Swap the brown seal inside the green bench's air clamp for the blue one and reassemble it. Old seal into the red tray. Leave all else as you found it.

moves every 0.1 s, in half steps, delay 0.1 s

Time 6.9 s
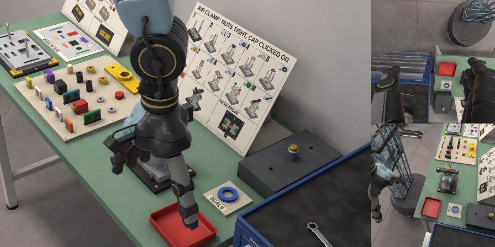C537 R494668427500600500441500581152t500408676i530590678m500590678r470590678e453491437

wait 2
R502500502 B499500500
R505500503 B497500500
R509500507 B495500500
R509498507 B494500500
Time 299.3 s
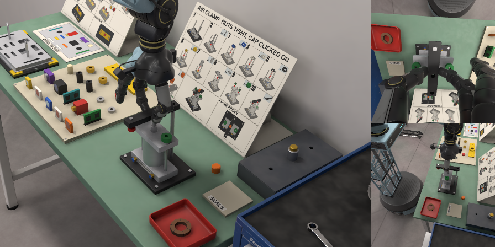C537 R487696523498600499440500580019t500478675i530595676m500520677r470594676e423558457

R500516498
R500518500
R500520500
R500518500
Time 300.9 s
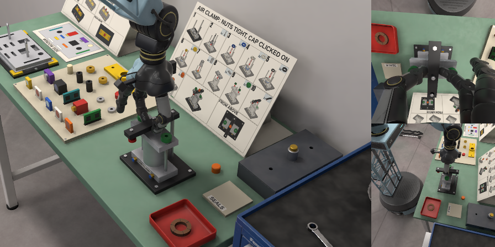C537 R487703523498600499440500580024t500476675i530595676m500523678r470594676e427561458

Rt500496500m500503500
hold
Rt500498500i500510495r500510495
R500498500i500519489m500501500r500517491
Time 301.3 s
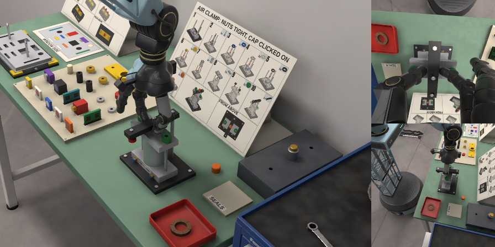C537 R487703523498600499440500580029t500473675i530595676m500525678r470594676e427561458

R500492500t500499500i500520488m500501500r500517491
R500484500i500519487r500516489
R500470500i500513491m500501500r500514489
R504458499i500509493r500511491
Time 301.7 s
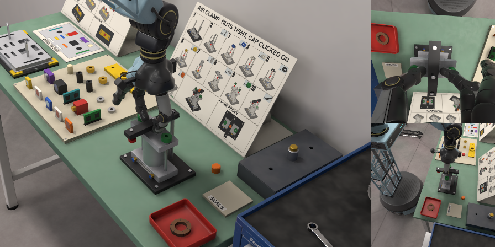C537 R487701523498600499440500580031t500472675i530615664m500526678r470613667e426560458

R524454501r500508494
R549458501i500502498m500499500
R579472501t500502500i500499500m500495499r500501500e531528492
R599484503502500500500t500500501i500501499m500499500r500500499e550544495
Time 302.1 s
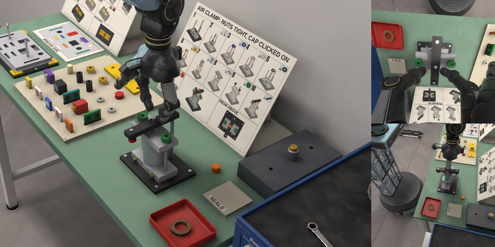C537 R492693523498600499440500580032t500471675i530624657m500527678r470625657e424558457

R609500503502500498500e559554502
R609514503r500502498e562558510
R603530502r500505496e565564515
R595548503499502496500e563568518
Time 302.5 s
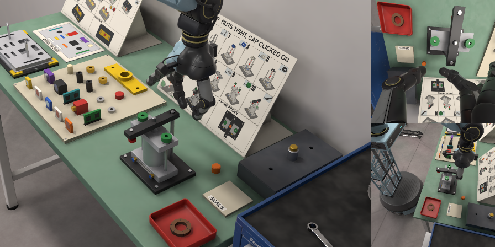C537 R513692524498600500440499580031t500471676i530625656m500525678r470621660e436569457

R573572502r500502498
R547588504
R522594501
R508594501
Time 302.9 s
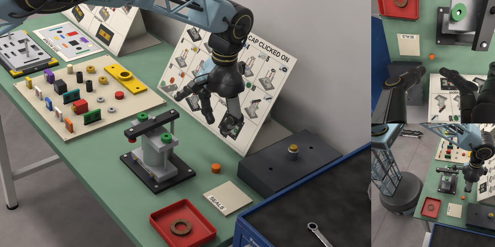C537 R529705524498600500441499581031t500471676i530625656m500525678r470625657e448583461

R500592500
R498586500e525542503
R498566500e518534500
R498546498
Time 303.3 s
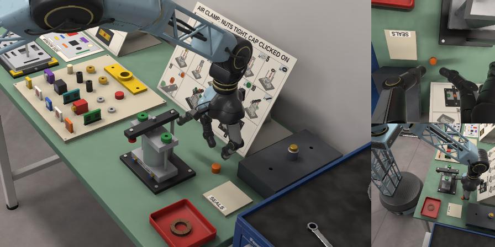C537 R530724524499600500441500581031t500471676i530625656m500525678r470624657e455593462

R498522500
hold
hold
hold
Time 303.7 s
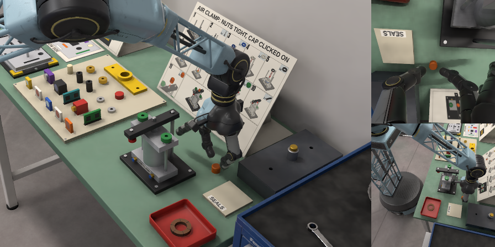C537 R530730524500600500441500581031t500471676i530625656m500525678r470624657e456596463

R500506500
R500514500
R498526500
R498532500
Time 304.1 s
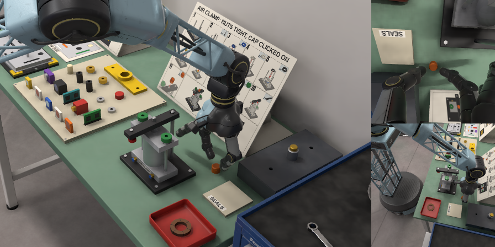C537 R530732524500600500441500581031t500471676i530625656m500525678r470624657e457597463

R498528500
R500520500
R500510500
hold
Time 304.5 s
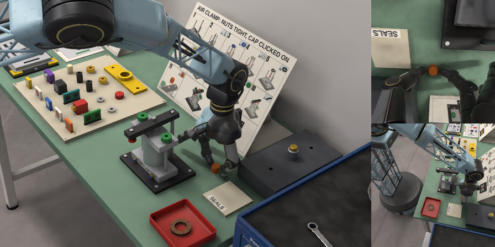C537 R530737524500600500441500581031t500471676i530625656m500525678r470624657e458600464

hold
Rt500503499m500499500
Rt500506500m500495500
hold
Rt500505500m500495500
Rt500505500m500495500
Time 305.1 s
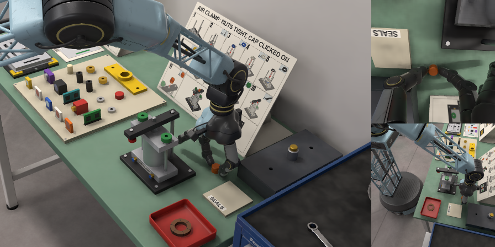C537 R530737524500600500441500581024t500475676i530625656m500522678r470624657e458600464

Rt500507498i500497503m500490497r500498502
Rt500514495i500493506m500480492r500493506
Rt500519492i500493506m500472487
R500498500i500492506r500492506
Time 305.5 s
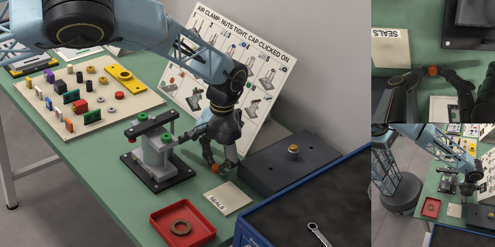C537 R530737524500600500441500581019t500477676i530623659m500519678r470623659e458600464

R500484500t500519492i500492506m500472487r500492506
R500466500i500492506r500492506
R500438500i500492505r500492505
R498416500t500518493i500492505r500492505e476458487
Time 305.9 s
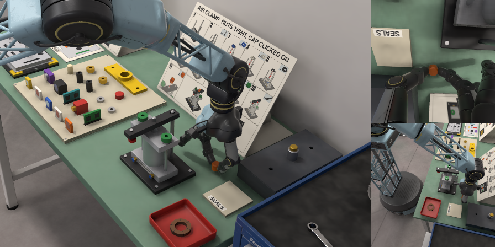C537 R530734524500600500441500581017t500478675i530613666m500519678r470613667e457598464

R498398500i500492505r500492505e470450486
R494394501i500492505r500492505e466446488
R488392502i500492504e462442491
R480392501e458440492
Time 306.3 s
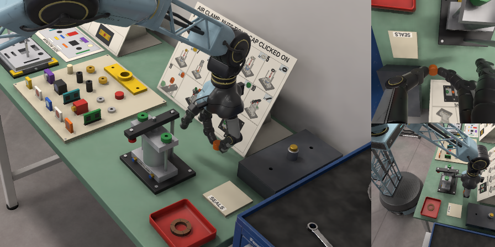C537 R529715524500600500441500581017t500478675i530603672m500519678r470603673e451588461

R468394500e452438490
R454402500i500496502
R434416501
R415436501
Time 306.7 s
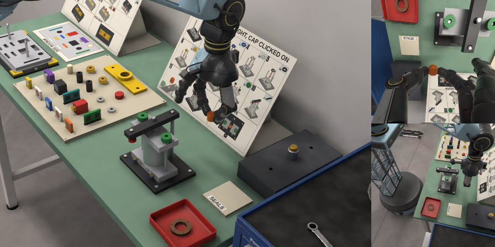C537 R523693524501600500441500581017t500479675i530597675m500519678r470600675e441574459

R401464501
R393492500
R397518500
R409532500e467474494
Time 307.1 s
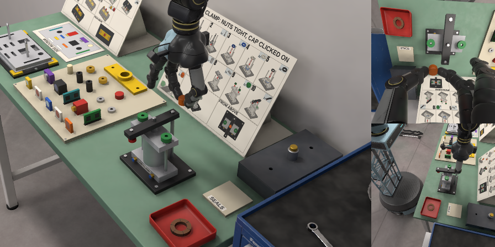C537 R503685525501600500441501581017t500479675i530595677m500519678r470600675e426560458

R437534500
R464526499
R484514500
hold
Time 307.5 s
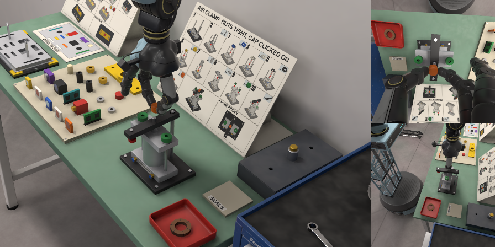C537 R489691525500600500441500581017t500479675i530595677m500519678r470600675e421556458

hold
R500500500
R500502500
R498512500
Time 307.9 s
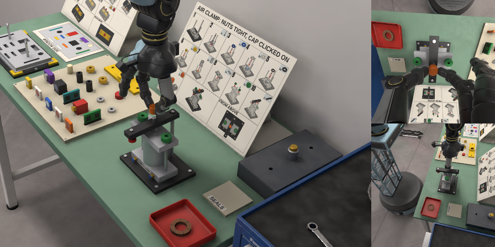C537 R489691525500600500441500581017t500479675i530595677m500519678r470600675e422556458

R498524498
R498528498
R500524498
R500520500
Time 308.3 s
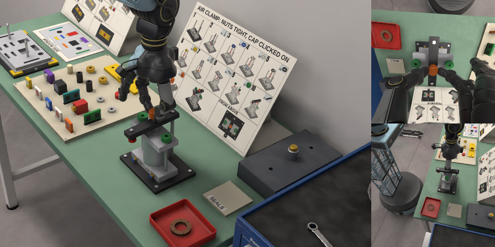C537 R488695525500600500441500581017t500479675i530595677m500519678r470600675e424557458

R500518500
R500516500
R500514500
hold
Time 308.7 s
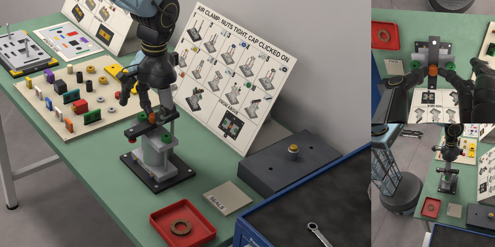C537 R489698525500600500441500581017t500479675i530595677m500519677r470600675e425559458

R498510498
R498500498
R498492498
R500492500
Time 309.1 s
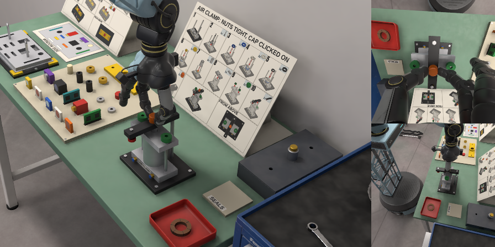C537 R488698525500600500441500581017t500479675i530595677m500519677r470600675e425559458

R500494500
hold
hold
R500500500
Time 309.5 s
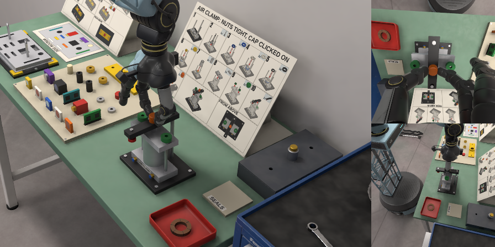C537 R488698525500600500441500581017t500478675i530595677m500519677r470600675e425558458

R500504500
hold
Rt500514495m500478491
Rt500505499m500492498
Rt500499500m500500501
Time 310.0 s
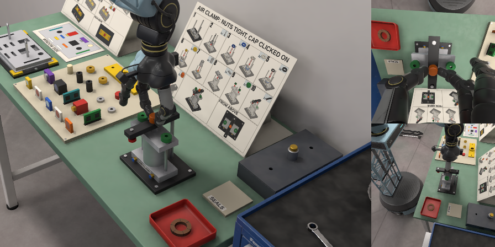C537 R489698525500600500441500581018t500478675i530595677m500519677r470600675e425559458

Rm500501500
Rt500499499
Rm500501499
Rt500497500m500502500
Rt500494500i500510495m500506500r500508495
Rt500493500i500517491m500506500r500514491
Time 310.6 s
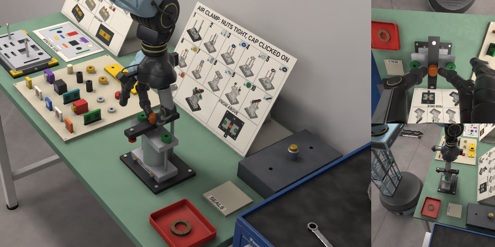C537 R489698525500600500441500581023t500475675i530595677m500522678r470600675e425559458

Rt500496500i500523486r500519487
R500498500i500519487r500515489
R500486500r500511491
R500466500i500507494r500507494
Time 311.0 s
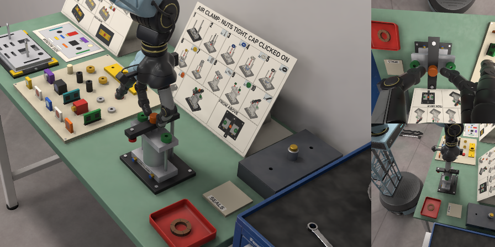C537 R488698525500600500441500581034t500470675i530617664m500527678r470617663e425559458

R500438500i500504496
R500418500e458472490
R500408498i500503497e454470490
R498412500i500503497r500501499e457472494
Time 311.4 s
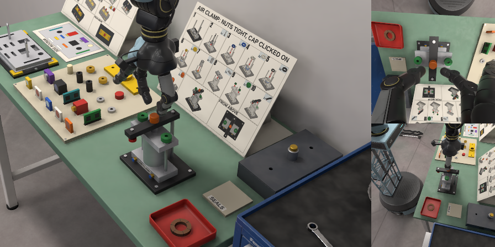C537 R489687525500600500441500581034t500470675i530621660m500528678r470624658e419554457

R500430502
R500452500
R500478500i500503497
R500492500
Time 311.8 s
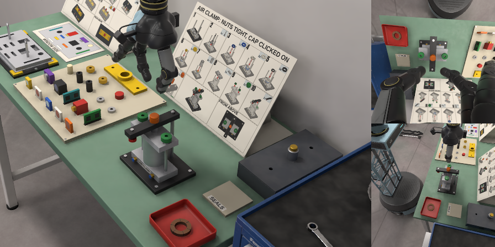C537 R488672525500600500441500581034t500470675i530620661m500528678r470624657e411549457

Ri500503497
Ri500503497
Ri500503497
Ri500503497
hold
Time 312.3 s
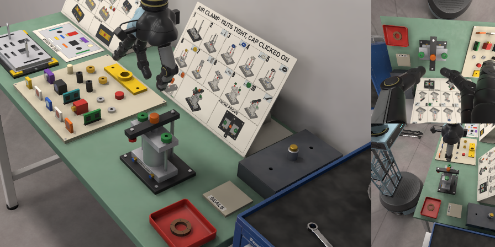C537 R488671525500600500441500581034t500470675i530617664m500528678r470625657e411549457

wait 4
Ri500506495
hold
hold
Ri500505496
Ri500505496
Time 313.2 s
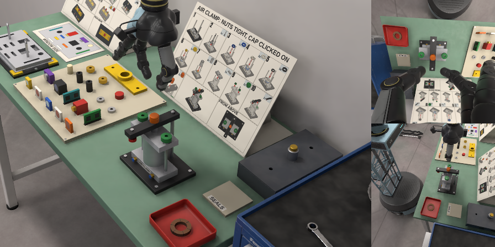C537 R488671525500600500441500581034t500470675i530618663m500528678r470625657e411549457

Ri500505496
